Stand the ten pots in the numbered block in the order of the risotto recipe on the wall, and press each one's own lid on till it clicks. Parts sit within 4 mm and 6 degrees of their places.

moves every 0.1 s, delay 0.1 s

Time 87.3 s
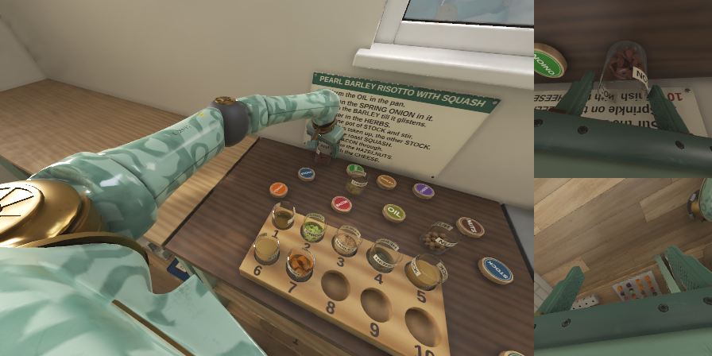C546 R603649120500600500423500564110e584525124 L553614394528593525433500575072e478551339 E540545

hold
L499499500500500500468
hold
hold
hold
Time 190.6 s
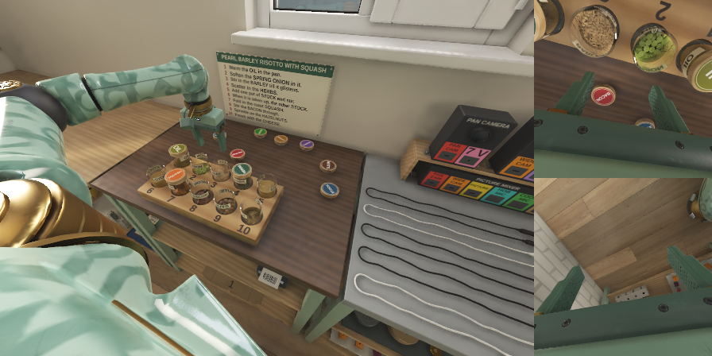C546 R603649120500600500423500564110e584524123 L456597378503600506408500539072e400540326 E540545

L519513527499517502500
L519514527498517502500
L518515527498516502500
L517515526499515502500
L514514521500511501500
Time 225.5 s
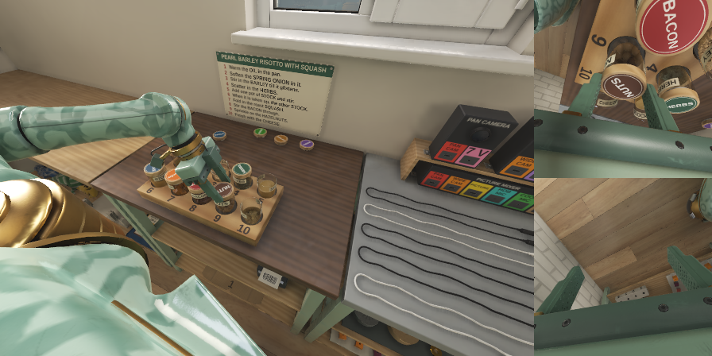C546 R603649120500600500423500564110e584524123 L471598333537593494516500599054e384543307 E540545

hold
hold
hold
hold
hold
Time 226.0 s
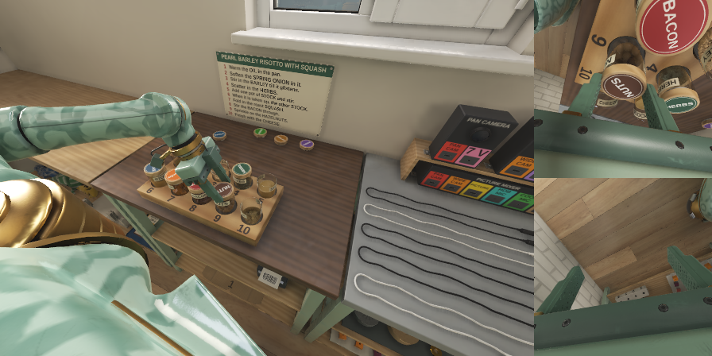C546 R603649120500600500423500564110e584524123 L471598333537593494516500599054e384543307 E540545

hold
hold
hold
hold
hold
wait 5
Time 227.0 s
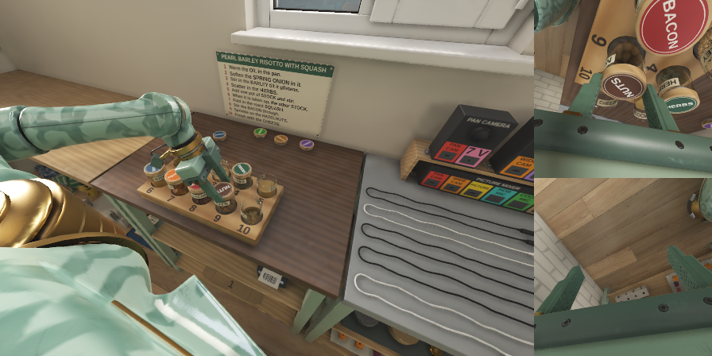C546 R603649120500600500423500564110e584524123 L471598333537593494516500599054e384543307 E540545

hold
hold
hold
hold
hold
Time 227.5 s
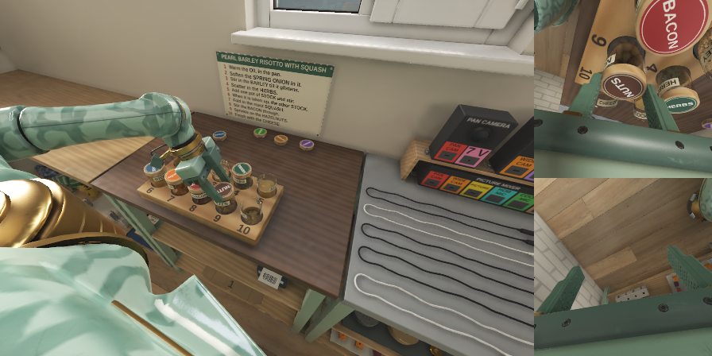C546 R603649120500600500423500564110e584524123 L471598333537593494516500599054e384543307 E540545

hold
hold
hold
hold
hold
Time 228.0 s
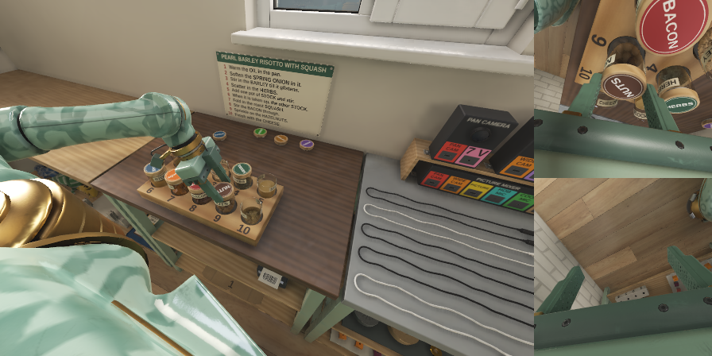C546 R603649120500600500423500564110e584524123 L471598333537593494516500599054e384543307 E540545

hold
hold
hold
hold
hold
hold
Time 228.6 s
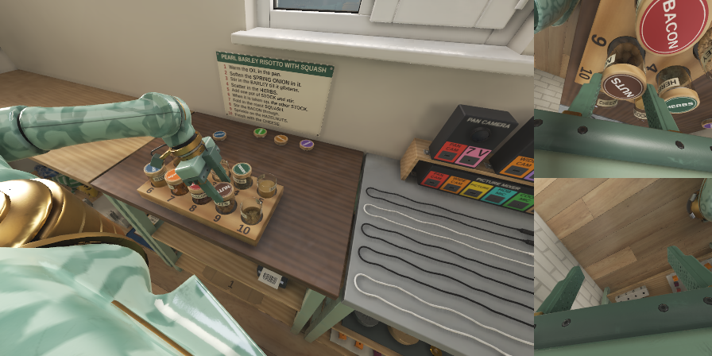C546 R603649120500600500423500564110e584524123 L471598333537593494516500599054e384543307 E540545

hold
hold
hold
hold
hold
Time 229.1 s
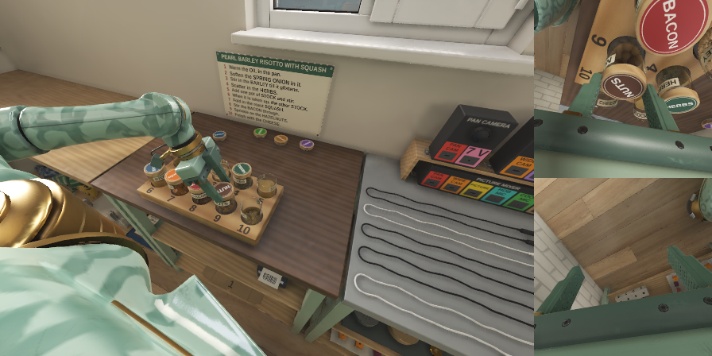C546 R603649120500600500423500564110e584524123 L471598333537593494516500599054e384543307 E540545

L499503500
L499507500
Re500500499 L500506500499500500500e500504500
L500502500499500500514
L500500500
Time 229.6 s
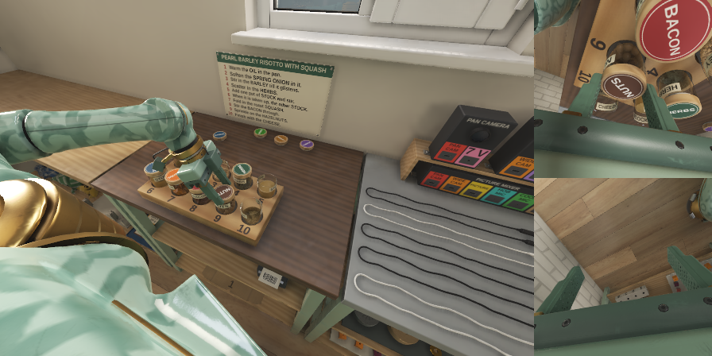C546 R603649120500600500423500564110e584525123 L471601333537593493516501599054e385544307 E540545

hold
hold
L500498500
L500491500
L500483500
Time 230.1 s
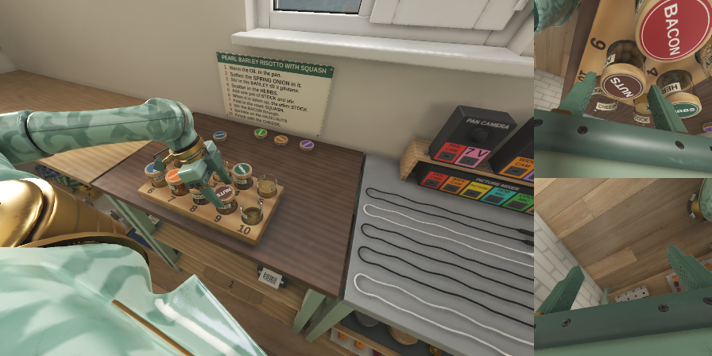C546 R603649120500600500423500564110e584525123 L471600333537593493516501599068e385545308 E540545

L500480500
L500482499
L500489499
hold
hold
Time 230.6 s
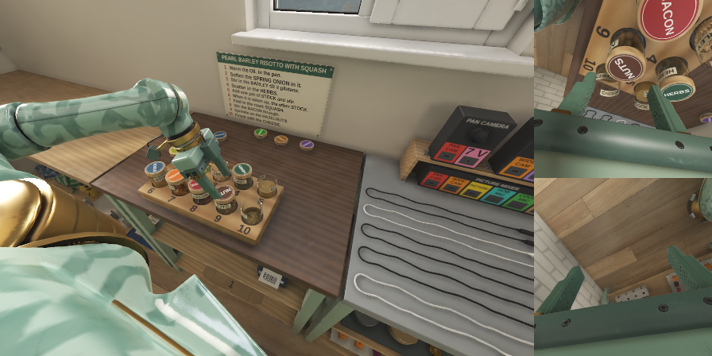C546 R603649120500600500423500564110e584525123 L471592333537593494516500599068e385544308 E540545

hold
hold
hold
hold
hold
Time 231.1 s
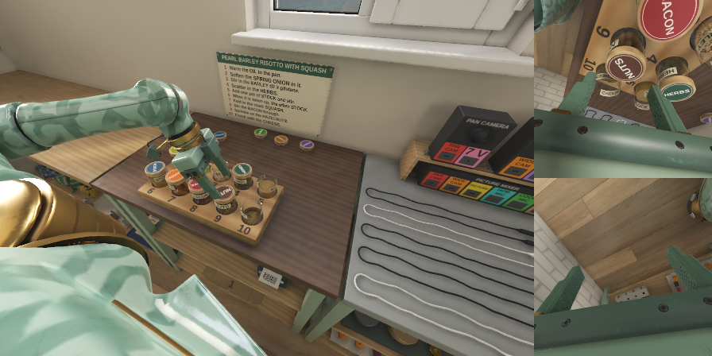C546 R603649120500600500423500564110e584525123 L471592333537593493516501599068e385544308 E540545

B504506496
B512516488
B521526479
L499502504 B527533474
B529535473
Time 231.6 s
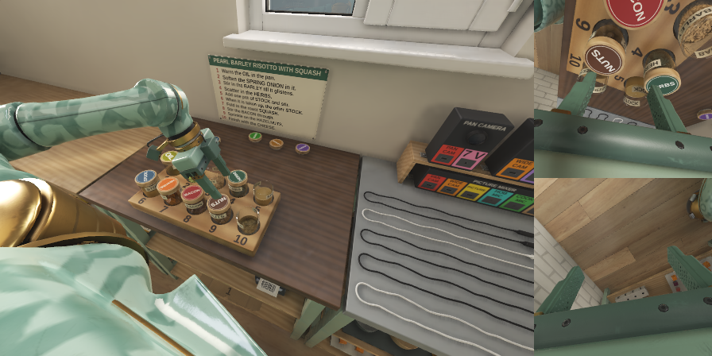C546 R603650120500600500423500564110e584525124 L471592333537593494516500599068e385544308 E540545

B526532475
B519525481
B511515489
hold
hold
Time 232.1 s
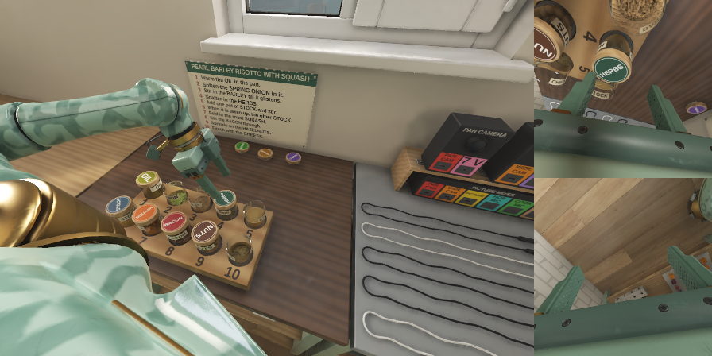C546 R603649119500600499423500564110e584525122 L471593333537593493516501599068e385544307 E540545

hold
hold
hold
hold
hold
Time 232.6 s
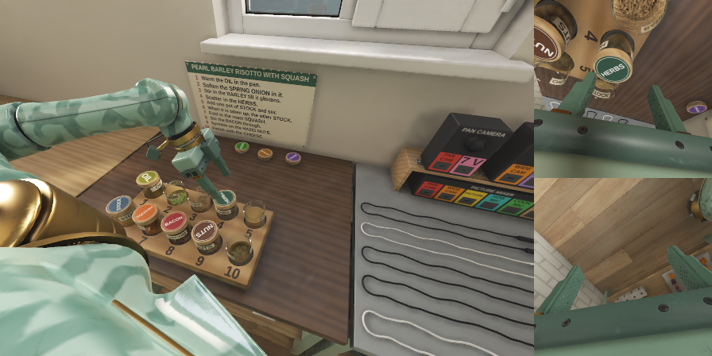C546 R603649120500600500423500564110e584525123 L471592333537593493516501599068e385544307 E540545

hold
hold
hold
hold
hold
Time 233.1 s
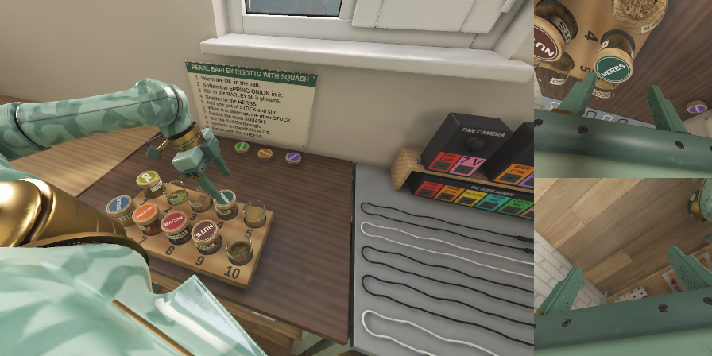C546 R603649120500600500423500564110e584525123 L471592333537593493516501599068e385544308 E540545

hold
hold
hold
hold
hold
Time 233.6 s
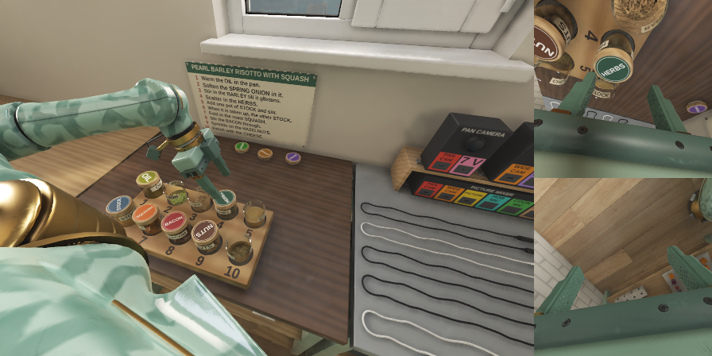C546 R603649120500600500423500564110e584525123 L471592333537593493516501599068e385544308 E540545

hold
hold
hold
hold
hold
hold
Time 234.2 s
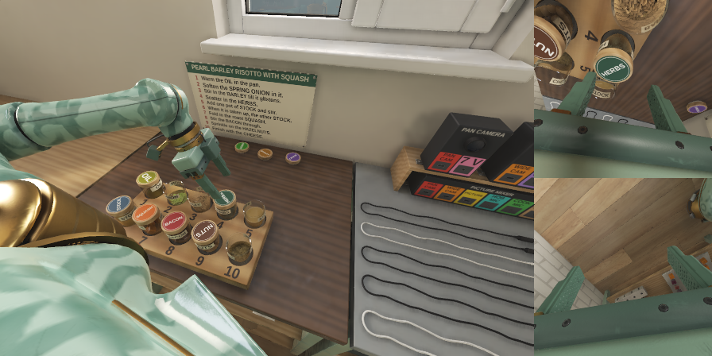C546 R603649120500600500423500564110e584525123 L471592333537593493516501599068e385544308 E540545

hold
hold
hold
hold
hold
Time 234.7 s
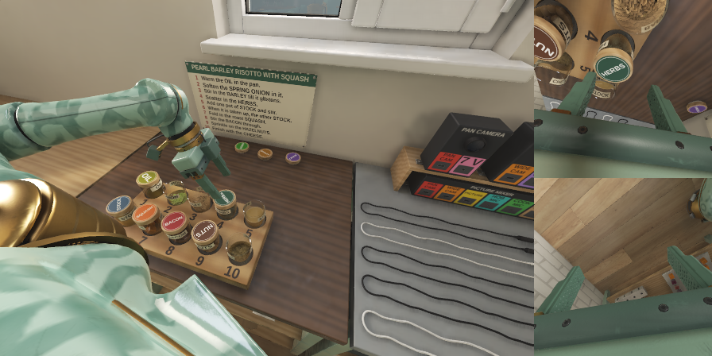C546 R603649120500600500423500564110e584525123 L471592333537593493516501599068e385544308 E540545

hold
hold
hold
hold
hold
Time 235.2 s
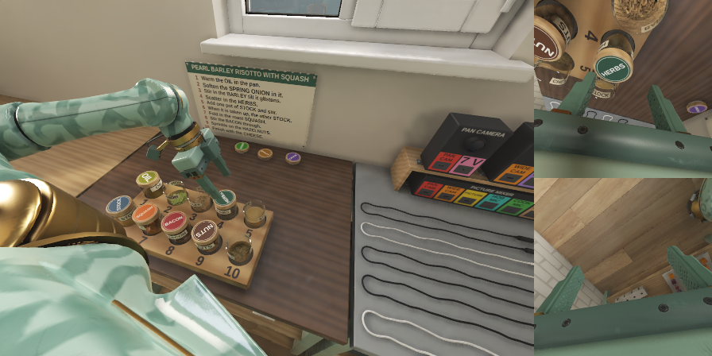C546 R603649120500600500423500564110e584525123 L471592333537593493516501599068e385544308 E540545

hold
hold
hold
hold
hold
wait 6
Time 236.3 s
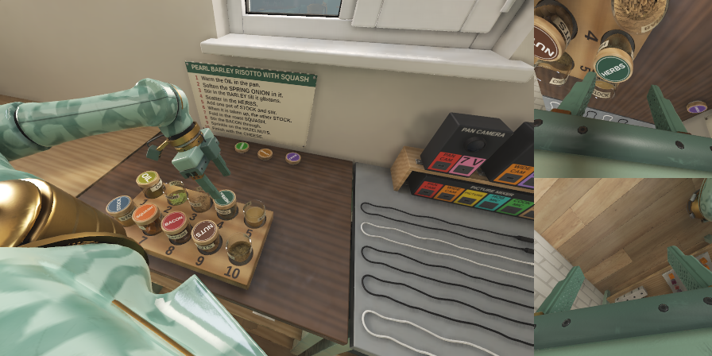C546 R603649120500600500423500564110e584525123 L471592333537593493516501599068e385544308 E540545

hold
hold
hold
hold
hold
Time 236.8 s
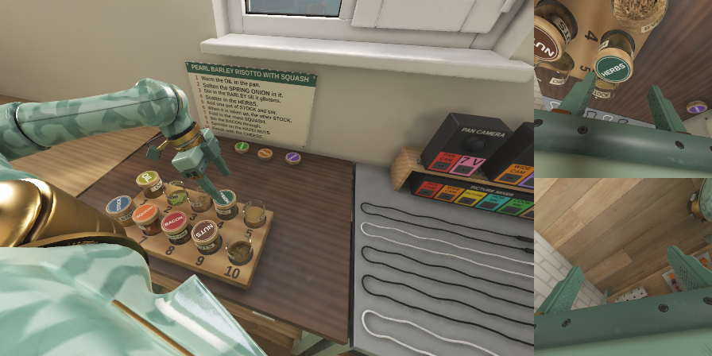C546 R603649120500600500423500564110e584525123 L471592333537593493516501599068e385544308 E540545

hold
hold
L507500508500498500504
L516501518501495501500
L524504528501490502500
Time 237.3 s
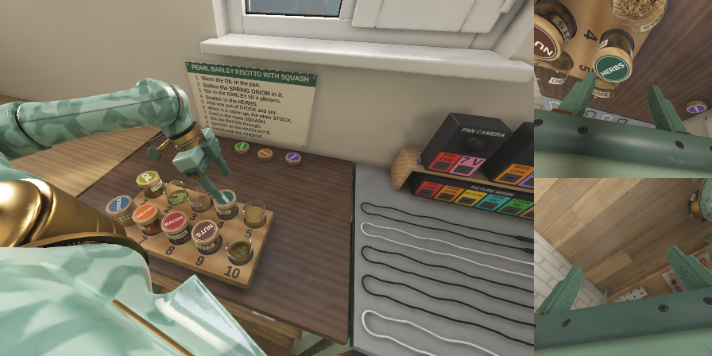C546 R603649120500600500423500564110e584525123 L472592334537593494515501599072e386544309 E540545

L528506534500485502500
L530507536500482503500
L531508537500481503500
L531508537500481503500
L530508537500480503500e537493527
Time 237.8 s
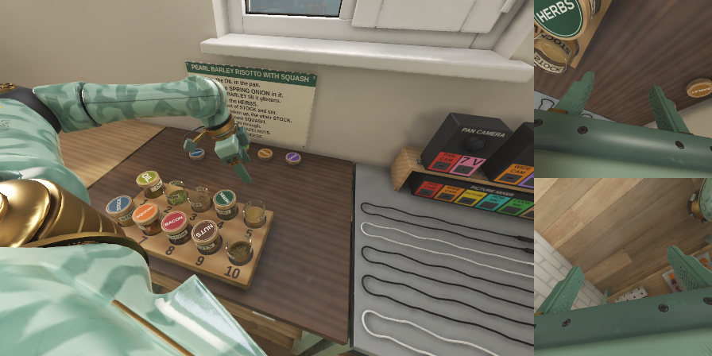C546 R603649120500600500423500564110e584525123 L487596351532595503488501599072e401540326 E540545

L530508536500480503500
L530508536500481503500
L530509536500481503500
L530509536500481502500
L529509536499481502500
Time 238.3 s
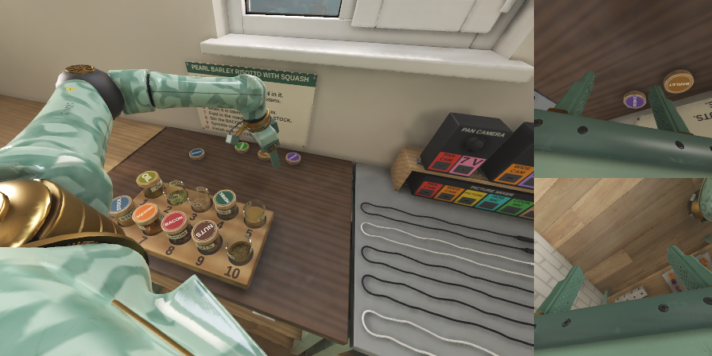C546 R603649120500600500423500564110e584525123 L502601369525596511458501591072e423537340 E540545

L529510536499481502500e550499511
L529510535499481502500
L528510533499482502500
L522510526500488501500
L515509518501494500500
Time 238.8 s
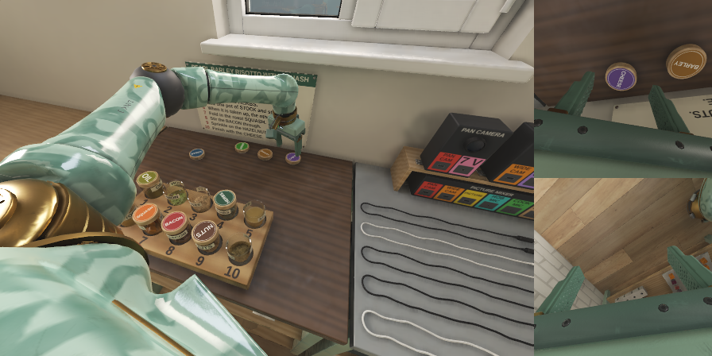C546 R603649120500600500423500564110e584525123 L519608389515598515427501569072e450539345 E540545

L507505509
L502501503
L499500501500500500500
hold
hold
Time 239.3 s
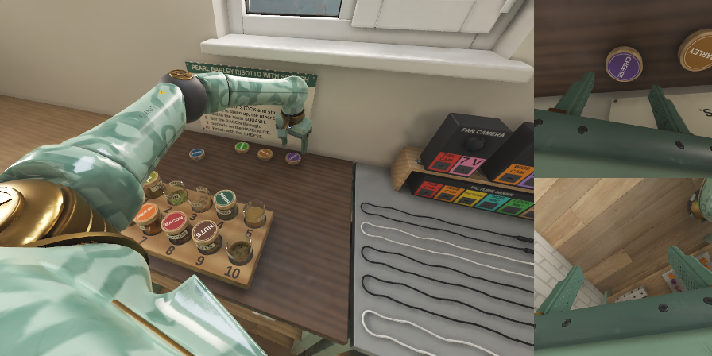C546 R603649120500600500423500564110e584525123 L524610394514598516424500565072e458541344 E540545

hold
hold
hold
L500499500
hold
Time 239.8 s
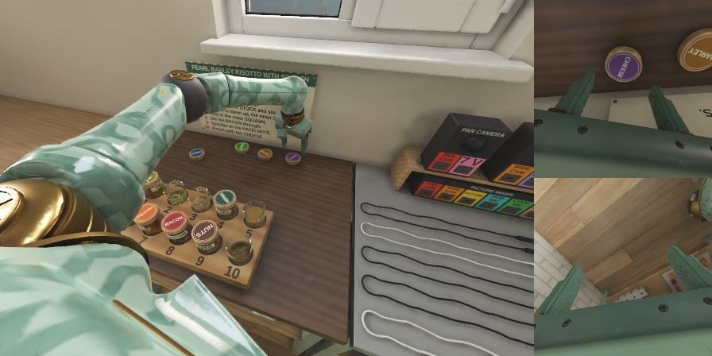C546 R603649120500600500423500564110e584525123 L524610394514598516424500565072e458541344 E540545

hold
hold
hold
hold
hold
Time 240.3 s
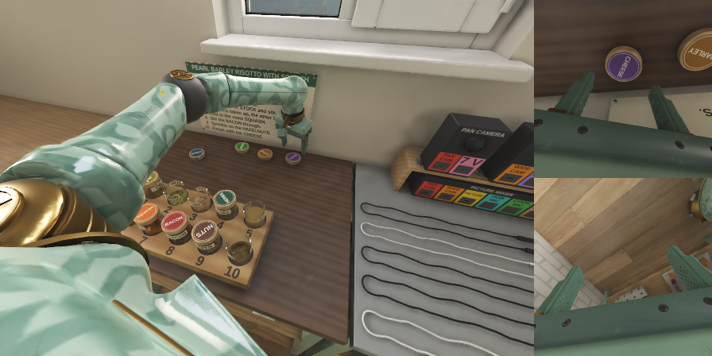C546 R603649120500600500423500564110e584525123 L524610394514598516424500565072e458541344 E540545

hold
hold
hold
hold
hold
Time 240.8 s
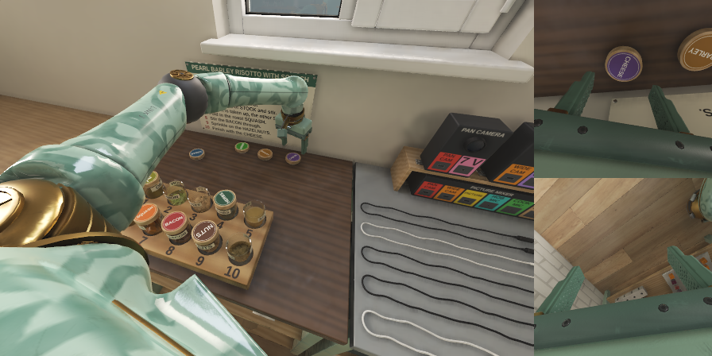C546 R603649120500600500423500564110e584525123 L524610394514598516424500565072e458541344 E540545

hold
hold
hold
hold
hold
hold
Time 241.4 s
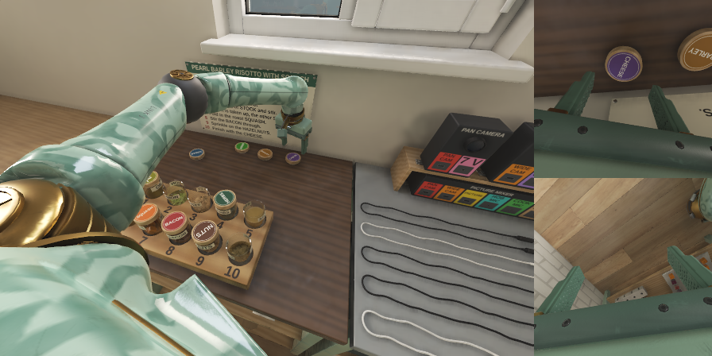C546 R603649120500600500423500564110e584525123 L524610394514598516424500565072e458541344 E540545

hold
L500505500
L501512500501500500500
L502518500
L501521501
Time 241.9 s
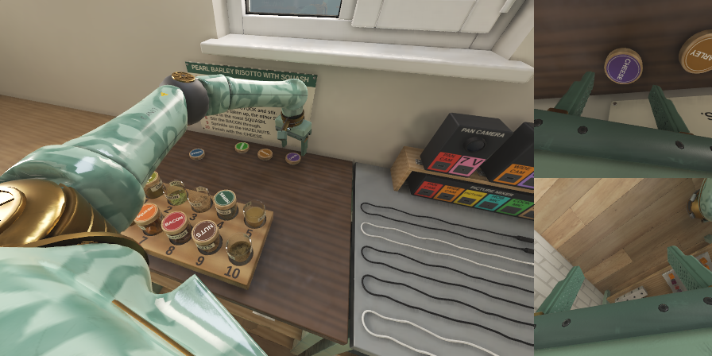C546 R603649120500600500423500564110e584525123 L524613394513598516424500565072e459543344 E540545

L500519500
L500514500
L500508500
L500504500
hold
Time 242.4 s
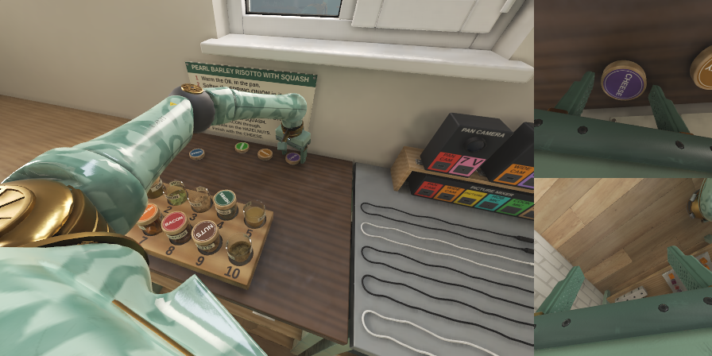C546 R603649120500600500423500564110e584525123 L524621394514598516424500565072e461547344 E540545

hold
L500500500500500500468
hold
hold
hold
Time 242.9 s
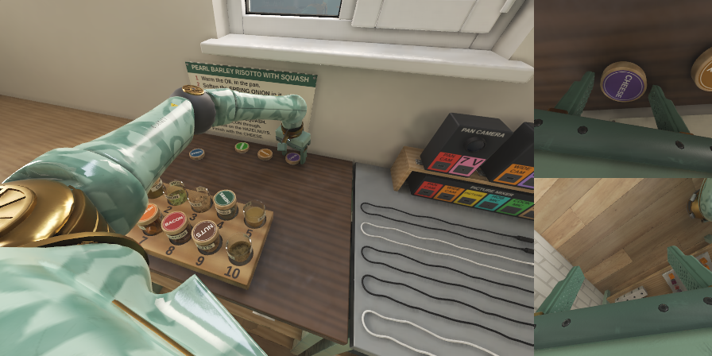C546 R603649120500600500423500564110e584525123 L524622394513598516424500565072e461548344 E540545

hold
hold
hold
hold
hold
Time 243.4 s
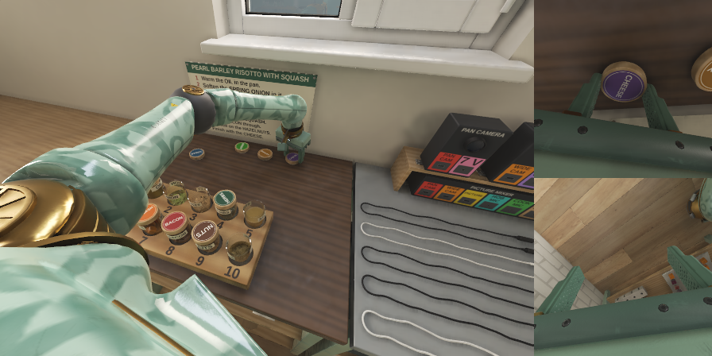C546 R603649120500600500423500564110e584525123 L524622394513598516424500565054e461548344 E540545

hold
hold
L499488497
L499476492
L499466480499500500500e484476503
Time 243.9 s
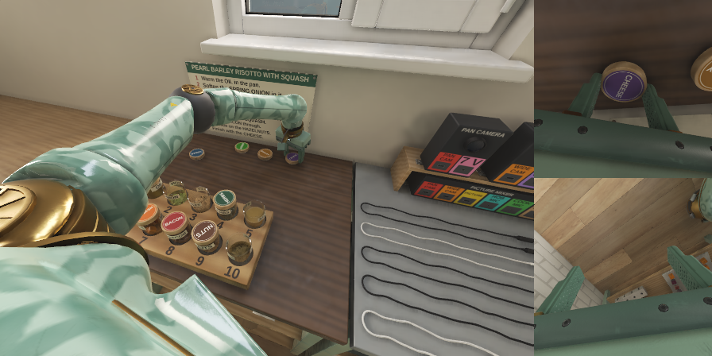C546 R603649120500600500423500564110e584525123 L524622394513598516424500565054e460547344 E540545

L500463468e480472502
L500467458
L499473451
L499479447
L500483445
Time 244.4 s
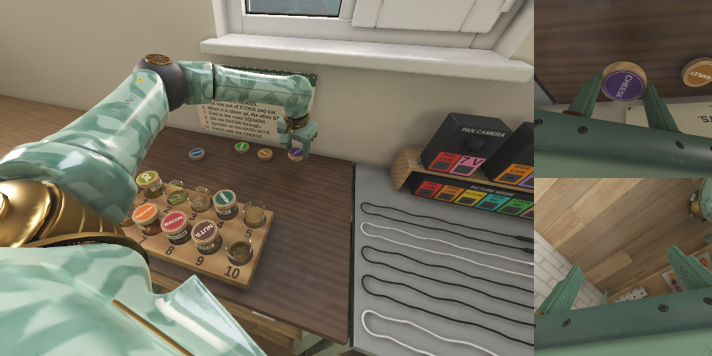C546 R603649120500600500423500564110e584525123 L524603376514598517424500565054e449534344 E540545

L500487445
L500489444
L500490443
L500490443e507482497
L500491444
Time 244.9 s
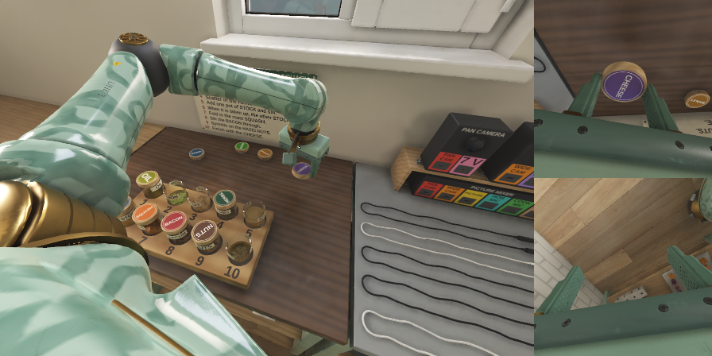C546 R603649120500600500423500564110e584525123 L524596347514598517424500565054e445527343 E540545

L500492444
L500493444
L500494447
L500498458
L500501471
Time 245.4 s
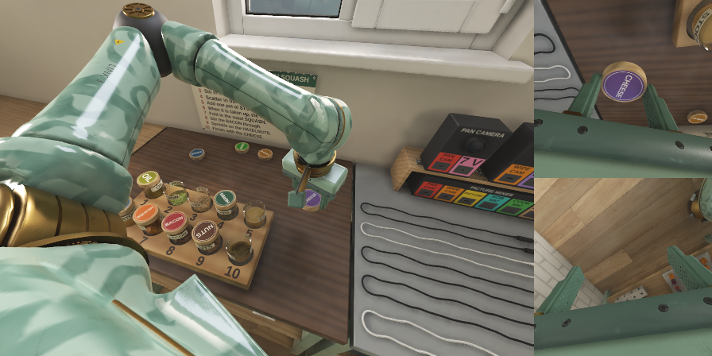C546 R603650120500600500423500564110e584525123 L524592318513598517424500565054e454518341 E540545

L500501486
hold
L499500499
hold
hold
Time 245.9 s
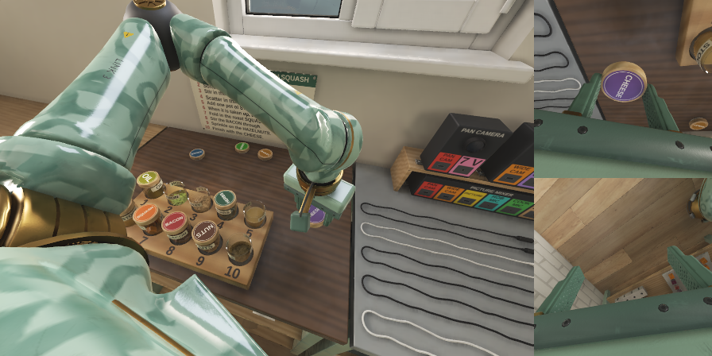C546 R603650120500600500423500564110e584525123 L524592311513598516424500565054e459516340 E540545

hold
hold
hold
hold
hold
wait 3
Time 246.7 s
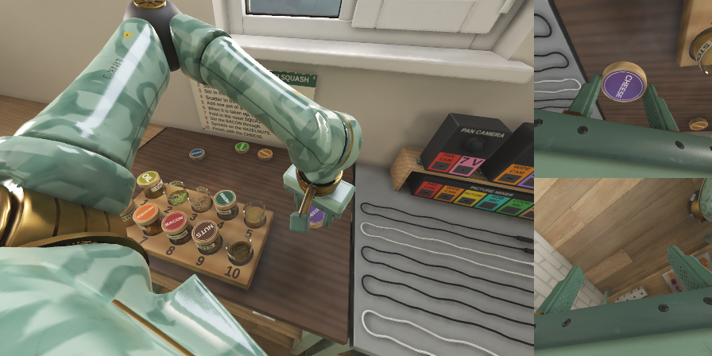C546 R603650120500600500423500564110e584525123 L523592311513598516424500565054e459516340 E540545

B496500507
B487500521
B475501539
B466501553
B463500560
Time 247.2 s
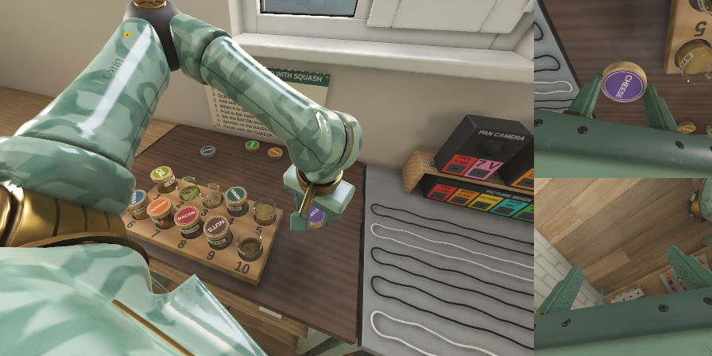C546 R603650120500600500423500564110e583525123 L523592311513598516424500565054e458516340 E540545

B464500559
B469500550
B477501536
B488501519
hold
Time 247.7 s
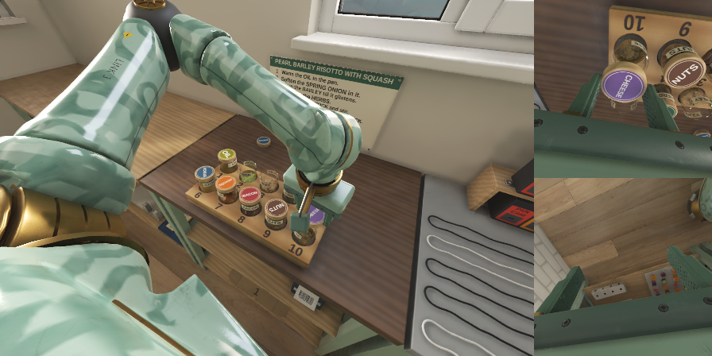C546 R604650120500600500423500564110e585525124 L524592311514598516424500565054e459516341 E540545

hold
hold
hold
hold
hold
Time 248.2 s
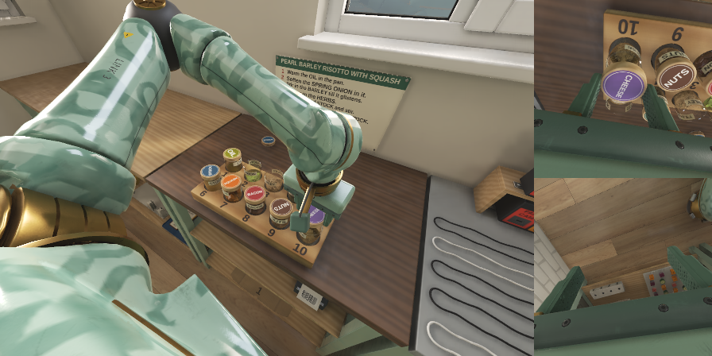C546 R603650120500600500423500564110e584525123 L523592311513598516424500565054e459516340 E540545

hold
hold
hold
hold
hold
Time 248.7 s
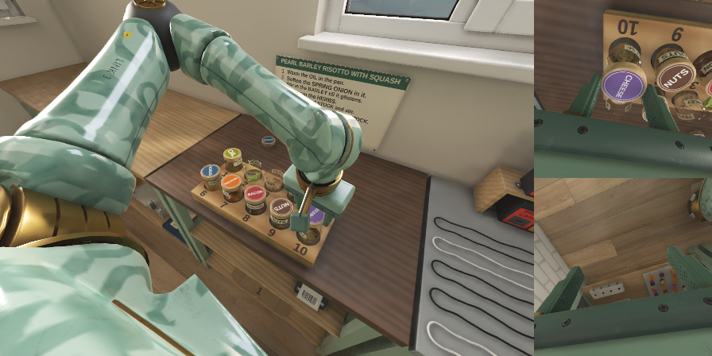C546 R603650120500600500423500564110e584525123 L523592311513598516424500565054e459516340 E540545

hold
hold
hold
hold
hold
hold
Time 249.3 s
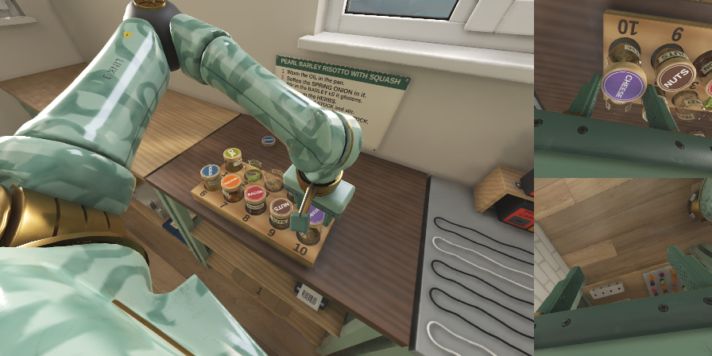C546 R603650120500600500423500564110e584525123 L523592311513598516424500565054e459516340 E540545

hold
hold
hold
hold
hold
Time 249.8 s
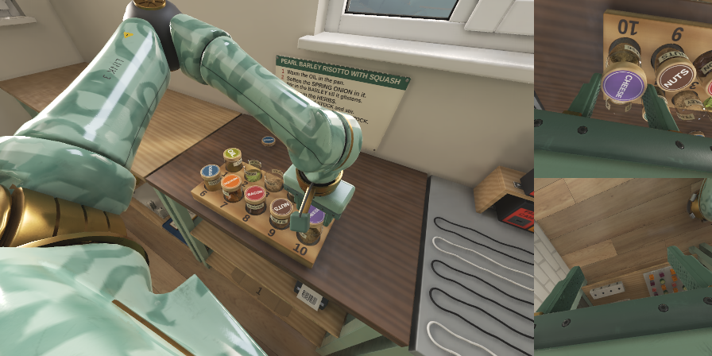C546 R603650120500600500423500564110e584525123 L523592311513598516424500565054e459516340 E540545

hold
hold
hold
hold
hold
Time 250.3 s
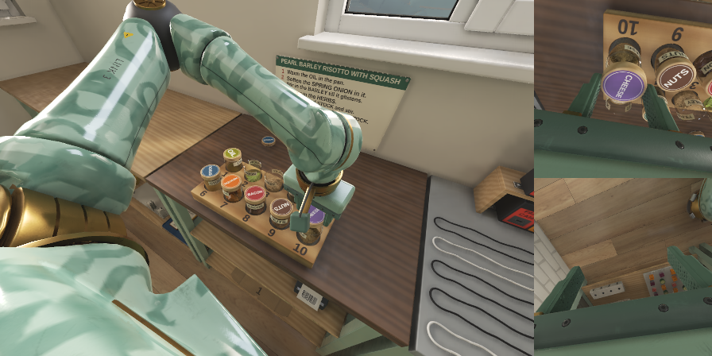C546 R603650120500600500423500564110e584525123 L523592311513598516424500565054e459516340 E540545

hold
hold
hold
hold
hold
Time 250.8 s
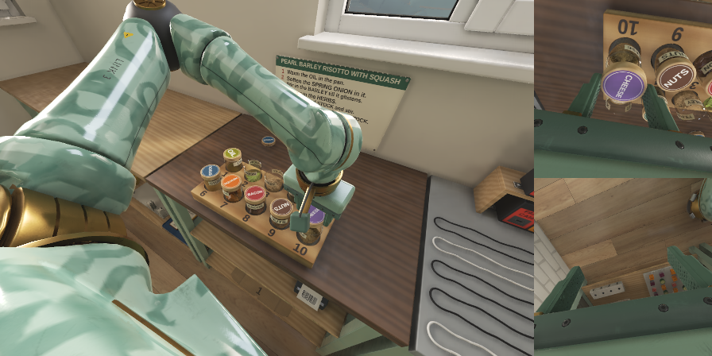C546 R603650120500600500423500564110e584525123 L523592311513598516424500565054e459516340 E540545

hold
hold
hold
hold
hold
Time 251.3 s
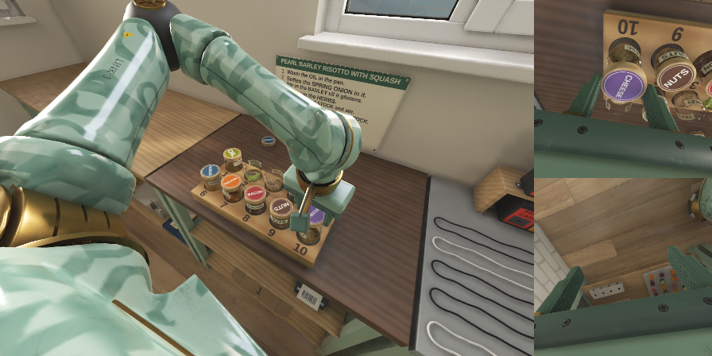C546 R603650120500600500423500564110e584525123 L523592311513598516424500565054e459516340 E540545

hold
hold
hold
hold
hold
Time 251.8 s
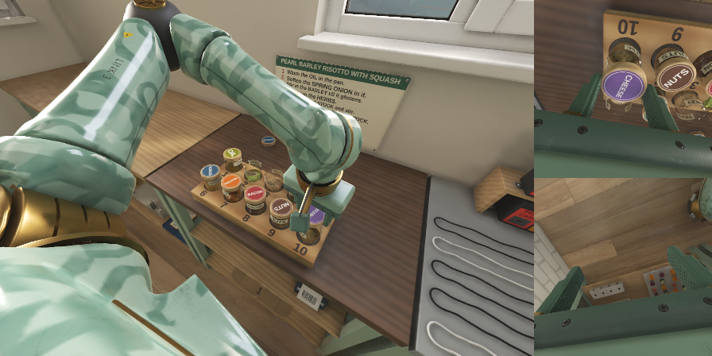C546 R603650120500600500423500564110e584525123 L523592311513598516424500565054e459516340 E540545

hold
hold
hold
hold
hold
hold
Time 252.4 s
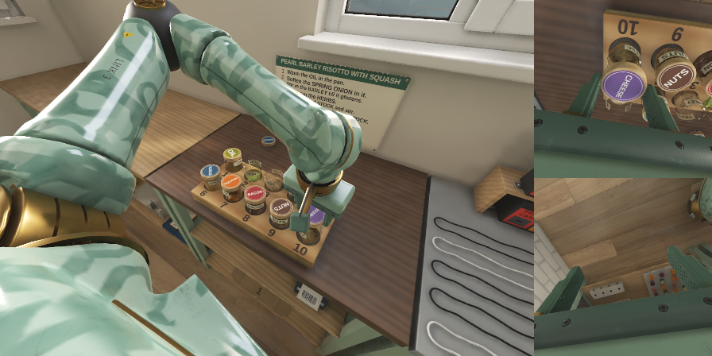C546 R603650120500600500423500564110e584525123 L523592311513598516424500565054e459516340 E540545

hold
hold
hold
hold
hold
